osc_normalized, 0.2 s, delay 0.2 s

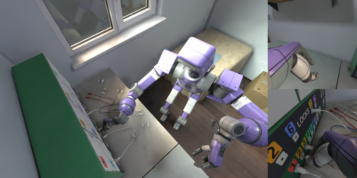R 680 -353 48, 68 0 -73, -22 -95 -21, 0, tips 17 37 125, 16 57 126, 7 45 63, -10 43 56. L 539 202 302, 43 -44 -79, -85 -50 -19, 13, tips 15 -27 124, 15 -67 125, 6 -44 74, -10 -40 66. Base. Camera 717 36 1006, -40 -37 -84, -59 81 -7

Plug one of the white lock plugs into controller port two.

[-0.035, 0.009, -0.001, 0.000, 0.000, 0.000, 1.00, 0.000, 0.000, 0.000, 0.000, 0.000, 0.000, 0.000, 0.000, 0.000, 0.000, 0.000, 0.000, 0.000, 0.000, 0.000, 0.000, 0.000, 0.000, 0.73, 0.000, 0.000, 0.000, 0.000, 0.000, 0.000, 0.000, 0.000, 0.000, 0.000, 0.000, 0.000, 0.000, 0.000, 0.000]
